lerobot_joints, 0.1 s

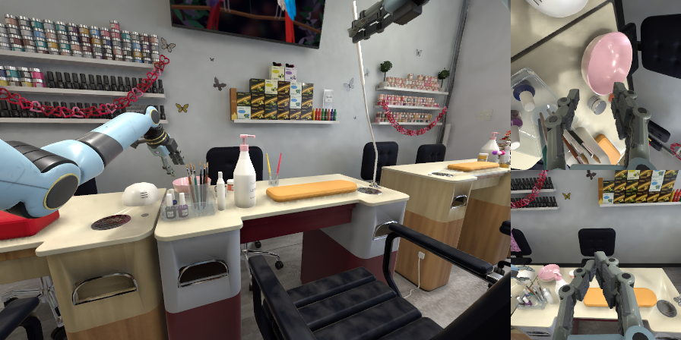R joints 88 -14 56 -143 66 -26, 761 57 525, 66 73 -16, 74 -67 0, 0. L joints 55 40 60 30 -76 -93, 677 624 142, 60 18 -78, 75 23 63, 47. Torso joints 332. Head 26 12. Camera 162 41 290, 88 43 -21, 44 -90 0
{"right_j1.pos": 87.8, "right_j2.pos": -13.8, "right_j3.pos": 55.7, "right_j4.pos": -142.8, "right_j5.pos": 65.8, "right_j6.pos": -25.9, "right_grip.pos": 0, "left_j1.pos": 54.9, "left_j2.pos": 40.3, "left_j3.pos": 60.2, "left_j4.pos": 30.0, "left_j5.pos": -75.6, "left_j6.pos": -93.4, "left_grip.pos": 45, "t1.pos": 332.3, "pan.pos": 25.9, "tilt.pos": 12.1}

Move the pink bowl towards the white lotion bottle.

{"right_j1.pos": 88.3, "right_j2.pos": -13.8, "right_j3.pos": 56.3, "right_j4.pos": -143.0, "right_j5.pos": 66.1, "right_j6.pos": -25.7, "right_grip.pos": 0, "left_j1.pos": 55.1, "left_j2.pos": 40.7, "left_j3.pos": 61.0, "left_j4.pos": 30.4, "left_j5.pos": -75.7, "left_j6.pos": -93.1, "left_grip.pos": 45, "t1.pos": 312.8, "pan.pos": 26.0, "tilt.pos": 12.1}
